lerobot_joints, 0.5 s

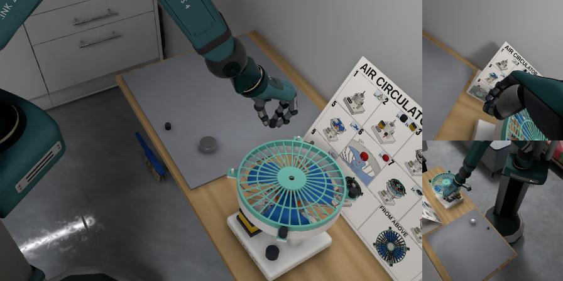R joints 48 36 116 -9 0, 437 -393 200, 0 0 -100, 67 -74 0, 8, tips 16 34 124, 22 56 125, 4 58 125. Torso joints 769. Base. Camera -249 -594 926, 59 30 -75, 45 -89 -1
{"j1.pos": 47.8, "j2.pos": 36.4, "j3.pos": 115.7, "j4.pos": -9.1, "j5.pos": 0.4, "grip.pos": 8, "thumb_x.pos": 15.6, "thumb_y.pos": 34.1, "thumb_z.pos": 123.8, "index_x.pos": 21.6, "index_y.pos": 55.6, "index_z.pos": 125.2, "middle_x.pos": 4.3, "middle_y.pos": 58.0, "middle_z.pos": 125.5, "t1.pos": 769.1, "forward.pos": 0.0, "left.pos": 0.0, "turn_left.pos": 0.0}

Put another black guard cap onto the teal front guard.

{"j1.pos": 53.4, "j2.pos": 36.1, "j3.pos": 108.5, "j4.pos": -2.0, "j5.pos": -0.2, "grip.pos": 0, "thumb_x.pos": 16.1, "thumb_y.pos": 40.8, "thumb_z.pos": 121.9, "index_x.pos": 20.5, "index_y.pos": 51.2, "index_z.pos": 124.0, "middle_x.pos": 3.7, "middle_y.pos": 54.9, "middle_z.pos": 124.2, "t1.pos": 769.1, "forward.pos": 0.1, "left.pos": 0.0, "turn_left.pos": 0.0}
